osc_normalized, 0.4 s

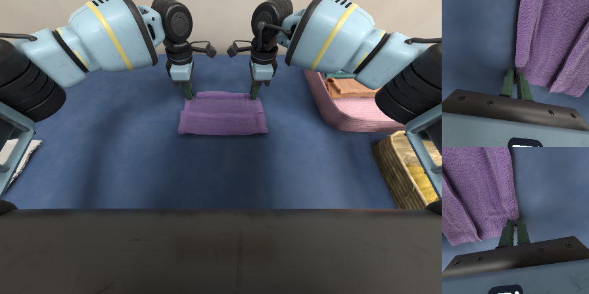R 621 -112 16, -3 1 -100, 100 0 -3, 9. L 619 109 15, -3 -1 -100, -100 0 3, 10. Base. Head 0 61. Camera 213 0 374, 48 0 -87, 0 -100 0

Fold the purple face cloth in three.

[-0.032, -0.002, -0.005, 0.000, 0.000, 0.000, 0.89, -0.035, 0.002, 0.001, 0.000, 0.000, 0.000, 0.88, 0.000, 0.000, 0.000, 0.000, 0.000]
